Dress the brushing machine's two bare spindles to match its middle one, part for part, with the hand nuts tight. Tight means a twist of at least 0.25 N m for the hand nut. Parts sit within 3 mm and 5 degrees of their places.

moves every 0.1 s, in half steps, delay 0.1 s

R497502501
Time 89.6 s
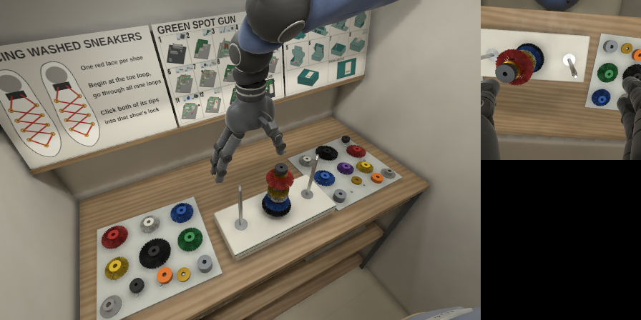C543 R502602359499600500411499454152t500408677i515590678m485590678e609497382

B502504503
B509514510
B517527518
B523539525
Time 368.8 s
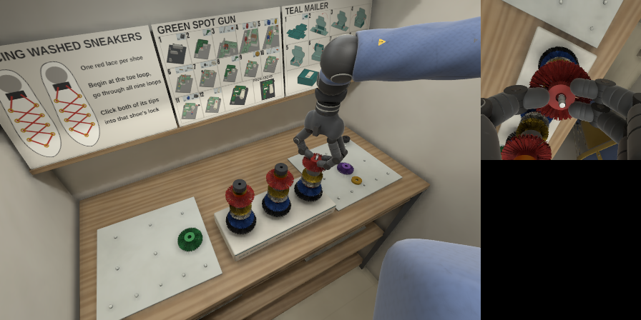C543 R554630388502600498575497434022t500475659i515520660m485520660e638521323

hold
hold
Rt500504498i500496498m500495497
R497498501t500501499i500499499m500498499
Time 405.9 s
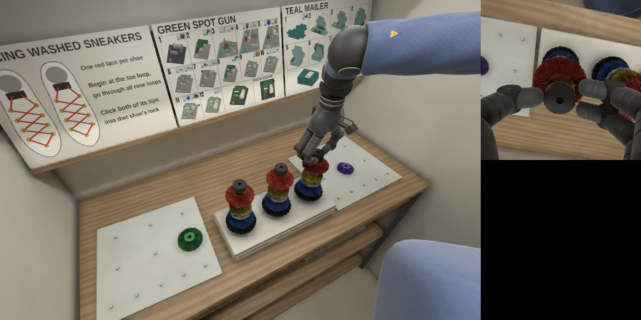C543 R554624388500600500422500437039t500468659i515529660m485530660e640518319

R498500499500402500500e488478477
R498500499499400502500
R497500501499400502500e486478476
R499500502502402501500
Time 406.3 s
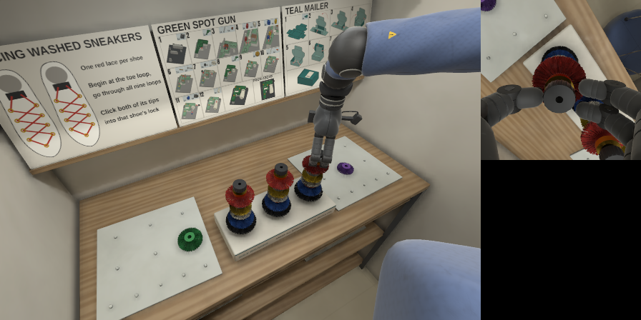C543 R554624388500600499486499401039t500468659i515529660m485530660e636513314

R498500499502402501500e483476474
R498500499500402500500
R497500501500402500500
R497500501500402500500e479478472
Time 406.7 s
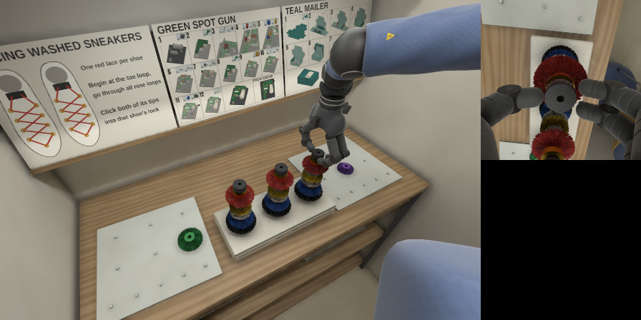C543 R554624388500600500557500418039t500468659i515529660m485530660e631508309

R498500499500402500500
R498500499500400500500e477476471
R499500502501398503500
R497502501499396502500e475478472
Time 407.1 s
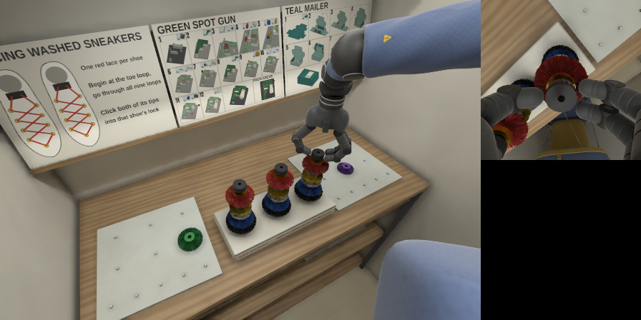C543 R554624388500600500598500479039t500468659i515530660m485530660e625503304

R500502500500396500500
R498500499500398500500
R498500499502398501500e470478472
R497500501502396501500
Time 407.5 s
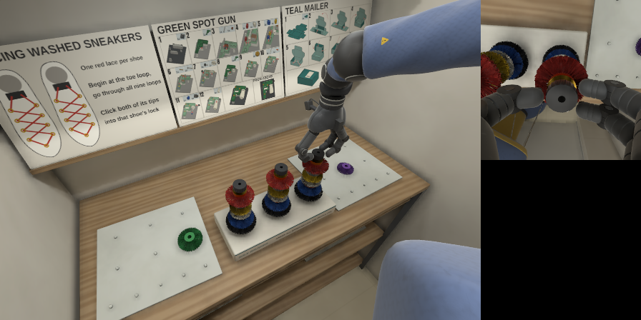C543 R554624388500600500584500554039t500468659i515530660m485530660e618498299

R497498501500404500500
R499500502500440500500
hold
hold
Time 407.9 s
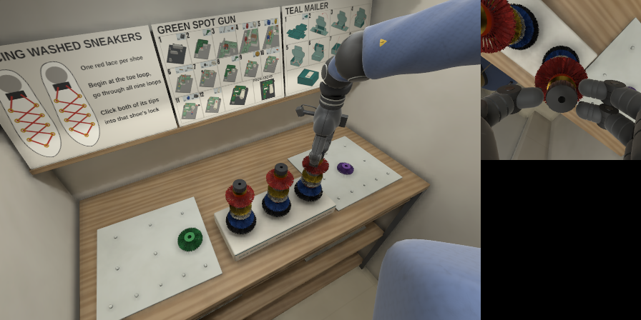C543 R554624388500600500542500591039t500468659i515530660m485530660e611495294

hold
R497504501t500504500i500496500m500496500
R497506501t500505500i500495500m500495500e514508508
Rt500505500m500495500
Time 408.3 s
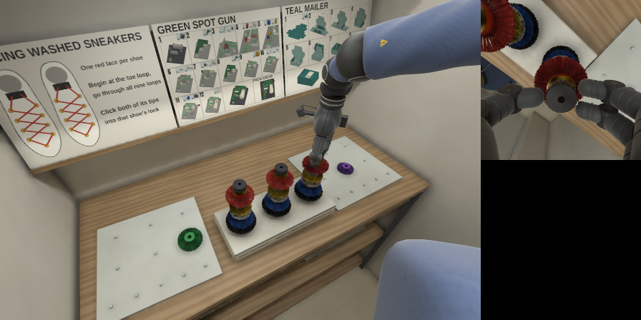C543 R554625388500600500543500590036t500470659i515528660m485528660e611495294

Rt500499500i500495500m500495500
R497500501i500495500m500495500
Rt500501498i500499499m500499499
Rt500506497i500497498m500497498
Rt500509496i500495497m500494497
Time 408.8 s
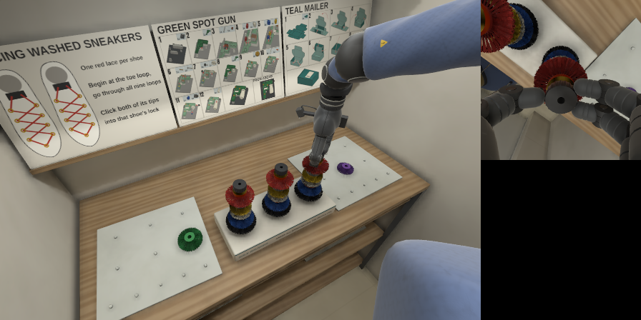C543 R554625388500600500543500590031t500471658i515524660m485524660e613496295

R497500501500508500500t500509496i500494497m500493497e523510513
R497500501498524499500t500510497i500492497m500492497e548522529
R497502501498556499500e583546556
R497502501500584500500m500491497e598564571
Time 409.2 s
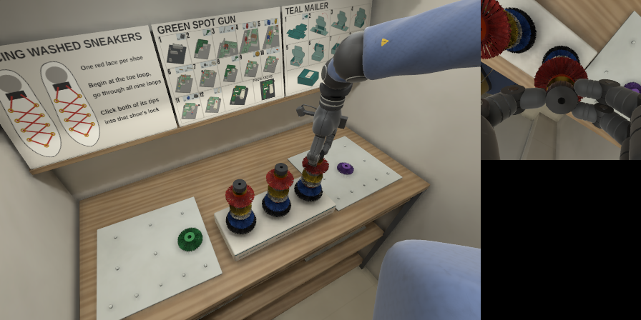C543 R554625388500600500555500584029t500473658i515524660m485524660e617498298

R497502501500596500500i500491497
R498502499498600499500
R497502498498602499500
R498504499498600499500
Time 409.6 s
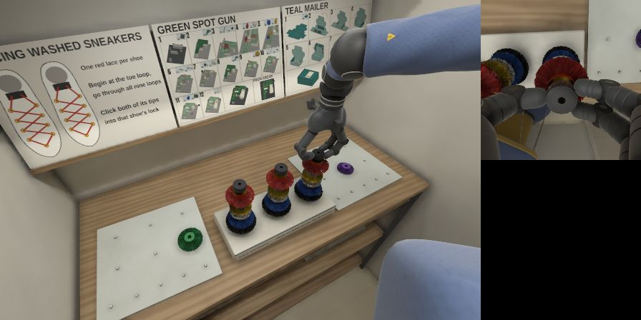C543 R554625388500600500596500527028t500473658i515524660m485523660e632508310

R498504499498600499500
R497502498498600499500e521522519
R497502498501600498500
R497504498501600498500
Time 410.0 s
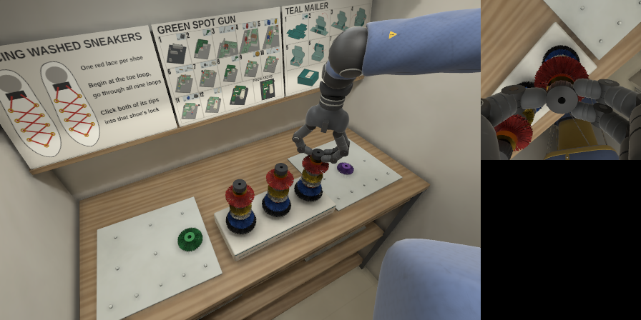C543 R554625388499600500589500454028t500473658i515523660m485523660e637514315

R497504498500596500500e520522518
R497502498498592499500e509510508
R498504496499590497500e506508506
R497504498499592497500
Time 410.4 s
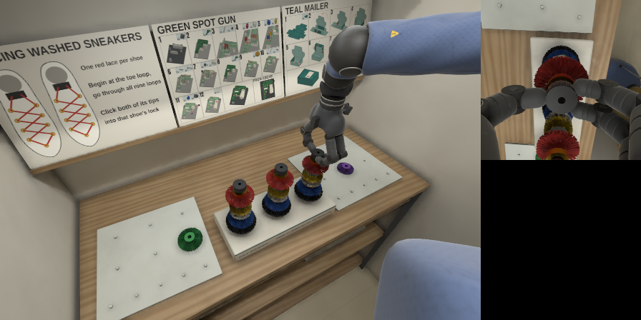C543 R554625388499600500537500407028t500473658i515523660m485523660e640518319

R495504497500596500500e516520516
R495504497500600500500
R495504497499600497500
R495504497499600497500e511520518
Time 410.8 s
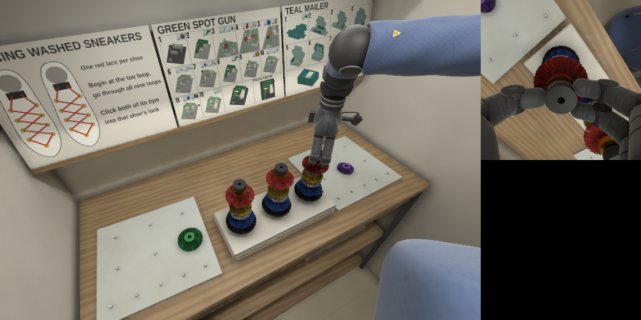C543 R554625388499600500465500406028t500473658i515523660m485523660e643522322

R495504497498598499500
R495504497500598500500e513520514
R494504499501596498500
R495504497499594497500
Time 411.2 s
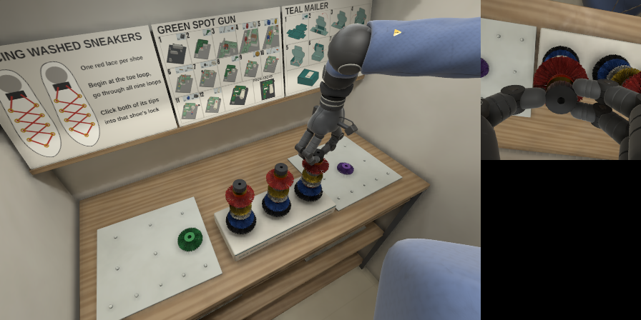C543 R554625388500600500411500455028t500472658i515522660m485522660e645526326

R494504499498594499500e510520515
R494504499500594500500
R494504499500590500500e501496494
R496504500500588500500e495486488
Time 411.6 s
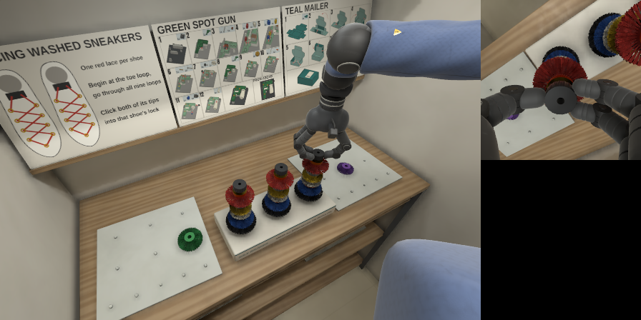C543 R554625388500600500403499523028t500472658i515522659m485522660e647531329

R494504499501590498500
R496504500500594500500e510516510
R496504500500592500500e504500498
R496504500500590500500e497488489
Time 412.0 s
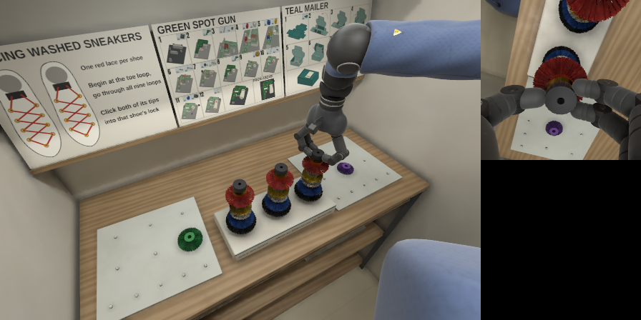C543 R554625388500600500440500580028t500472658i515522660m485522660e646530329

R496504500500572500500
R497504498500536500500
hold
hold
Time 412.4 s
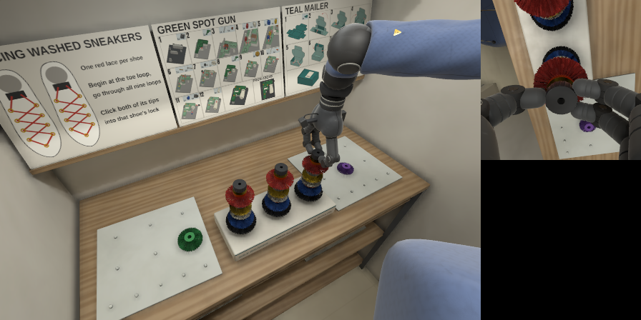C543 R554625388500600500477500597028t500473658i515522660m485523660e646529328

R496502500t500507497i500495497m500494497e496490491
R496500500500496500500t500503499i500498499m500498499e493482484
R496500500500488500500t500499500i500501500m500501500e495486488
R496500500500472500500t500498500i500502500m500502500
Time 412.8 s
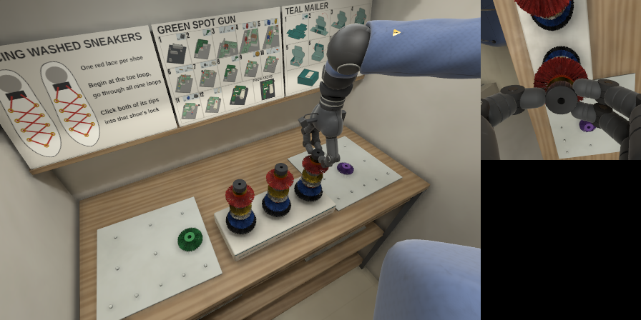C543 R554625388500600500475500597029t500472658i515523660m485523660e645527326

R496500500500442500500t500497500i500503500m500503500
R497502498500414500500t500496500i500504500m500504500e493482484
R498502499500402500500i500505500m500505500
R498500499500400500500t500499500i500504500e491478479
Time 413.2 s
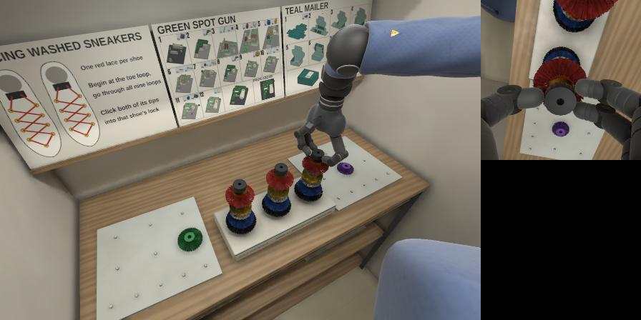C543 R554625388500600500433500574036t500468658i515526660m485527660e643525324

R497500501500400500500t500501500
R498500499500400500500e492478477
R498500499499402502500e491476474
R498500499499402502500
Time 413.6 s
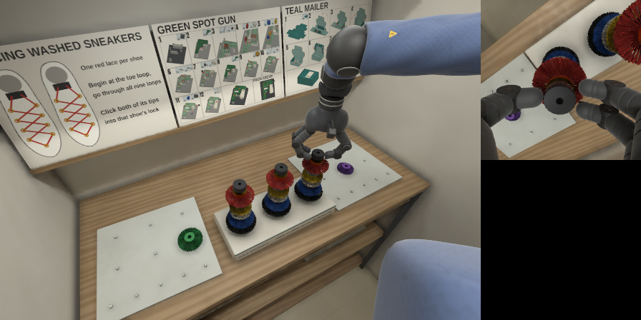C543 R554625388500600500400500508039t500468658i515530660m485530660e640520320

R497500501500400500500e489478478
R497502501500400500500
R497500501502402501500e487476474
R500500500501402503500
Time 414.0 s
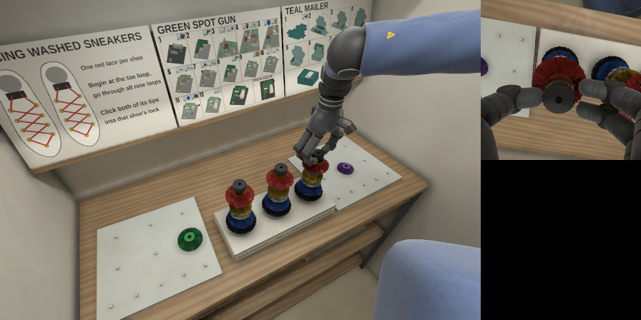C543 R554625388500600500422500438039t500468658i515530660m485530660e637515316

R498500499500400500500e484476475
R497500501500400500500
R497500501500402500500e480476475
R500500500502402501500
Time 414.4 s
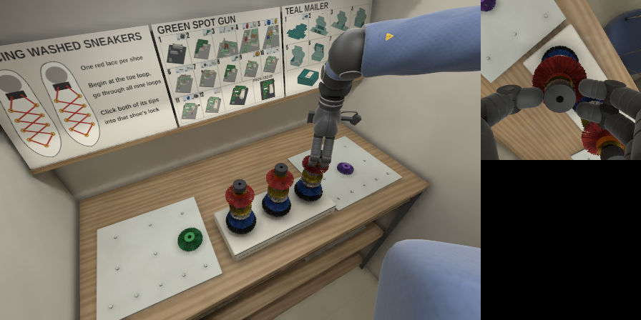C543 R554625388500600500485500401039t500468658i515530660m485530660e633510311

R498500499502400501500e479476472
R498500499500400500500
R497500501500402500500e475478475
R497500501499402502500
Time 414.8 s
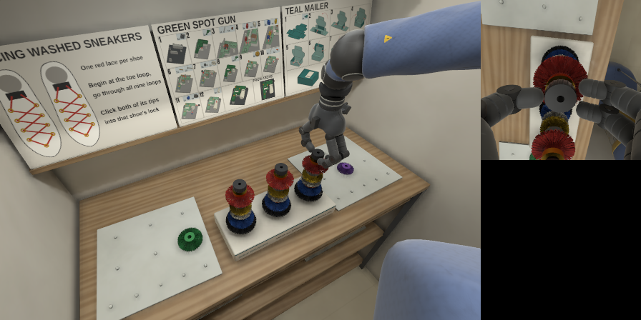C543 R554625388500600500557500418039t500468658i515530660m485530660e627505306

R498502499499400502500e474478474
R498500499500398500500
R498500499502398501500
R497500501501398503500e472482473
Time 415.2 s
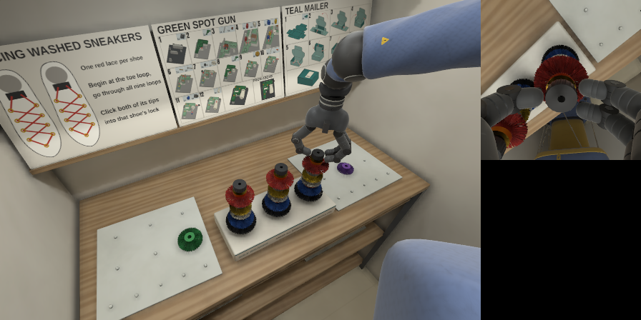C543 R554625387500600500598500480039t500468658i515530660m485530660e620500301

R499500502499396502500
R499498502500396500500
R499500502500396500500
R498500499502396501500
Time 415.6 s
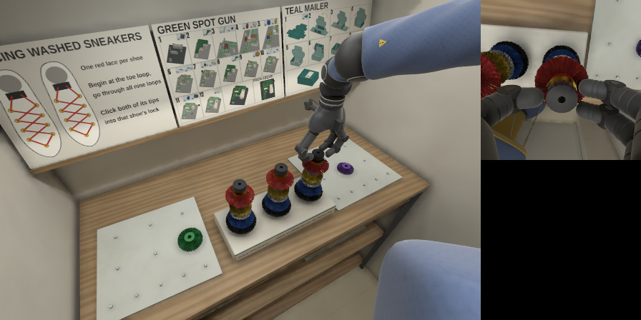C543 R554625388500600500584500555039t500468658i515530660m485530660e612496295

R498502499502404501500e464484475
R500502500500440500500
R497502501
R499502502500498500500
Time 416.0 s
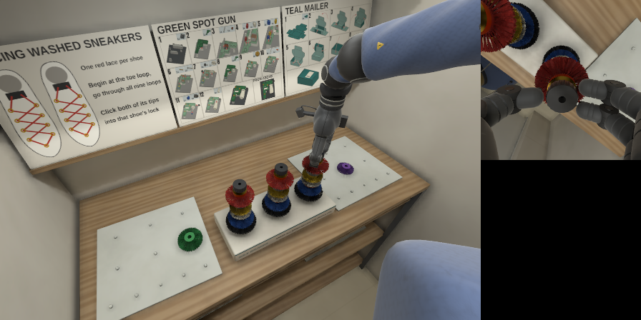C543 R554625387500600500541500591039t500468658i515530660m485530660e604493291

hold
R497500501t500505500i500496500m500496500
Rt500506500i500495500m500495500e513504505
R497502501i500495500m500495500
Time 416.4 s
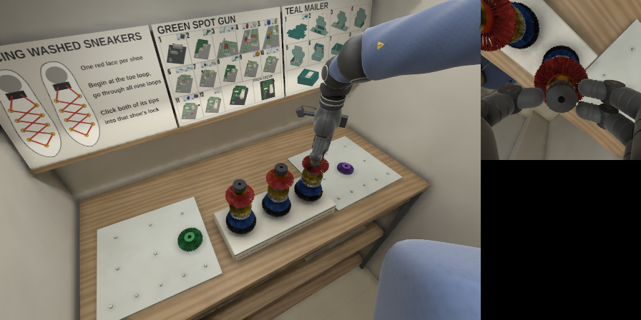C543 R554625388500600500541500591035t500471658i515528660m485528660e604493290

Rt500499500i500495500m500495500
Rt500498500i500495500m500495500
Ri500499500m500499500
Rt500504499i500498499m500498499
Rt500508497i500496498m500496498
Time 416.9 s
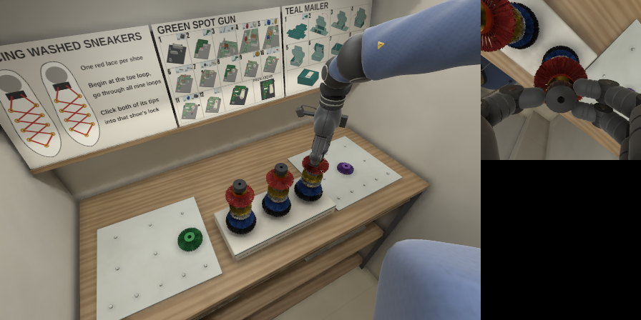C543 R554625388500600500542500591031t500470659i515523660m485524660e606493291

Rt500510496i500494497m500494497e513504505
R497502501500510500500e532510513
R497502501500524500500t500510496i500492497m500491497e550518526
R497504501500556500500e590540553
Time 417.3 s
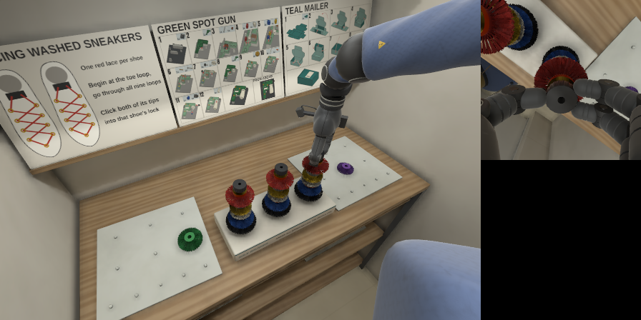C543 R554625388500600500546500589028t500473658i515523660m485524660e608494293

R495504502500586500500e621568582
R497504501497600501500t500509496e604570577
R497504501497602501500
R496504500498600499500
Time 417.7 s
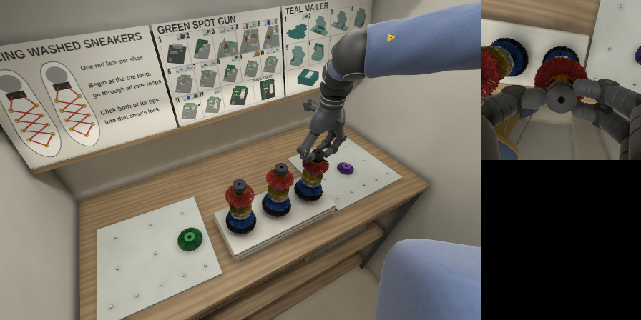C543 R554625388499600500590500544028t500473658i515523660m485524660e628505306

R496504500498598499500
R497504498498600499500
R497506498500600500500e525524521
R497506498500600500500
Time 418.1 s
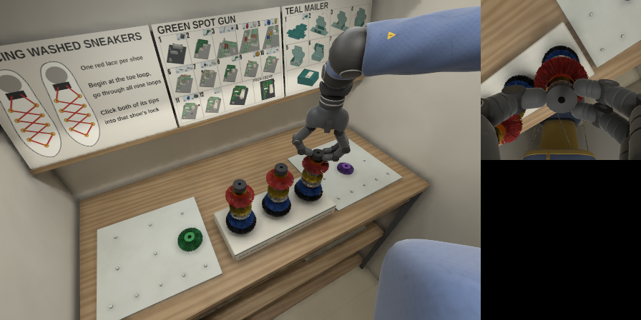C543 R554625388500600500596500472028t500473658i515523660m485523660e634511313

R497504498500600500500
R497504498500600500500e523526520
R497506498500600500500
R497504498500596500500e510512510
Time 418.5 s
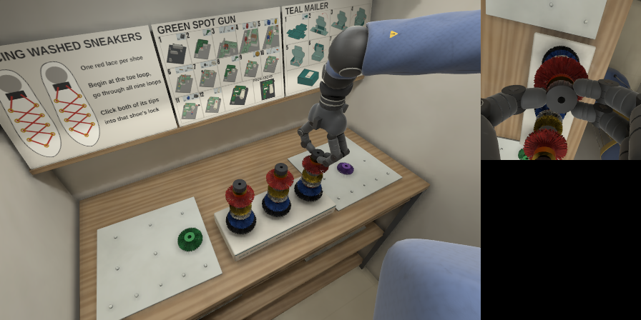C543 R554625388500600500551500414027t500473658i515523660m485523660e639516317

R497504498500590500500
R494506499501590498500e512514511
R496504500501594498500
R494504499501596498500
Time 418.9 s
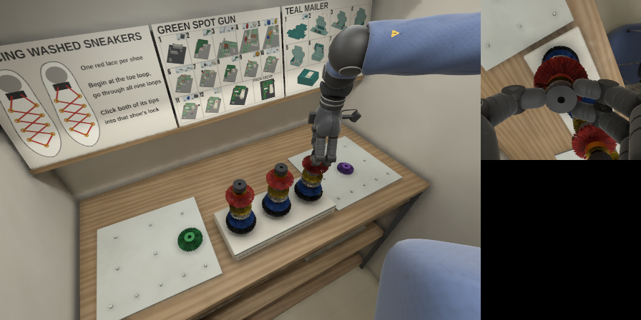C543 R554625388500600500484500401027t500473658i515523660m485523660e641519320

R494506499500598500500e516522516
R494506499500600500500
R494506499499600497500
R496506500499598497500e511520518
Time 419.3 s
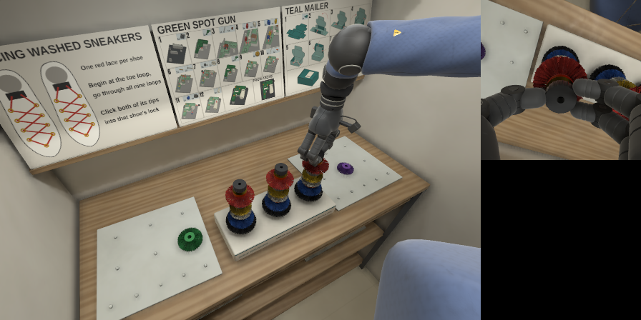C543 R554625388499600500422499438027t500473658i515522660m485522660e644524324

R494506499501598498500
R494506499501600498500e510520515
R496506500498600499500
R496506500498598499500e508520514
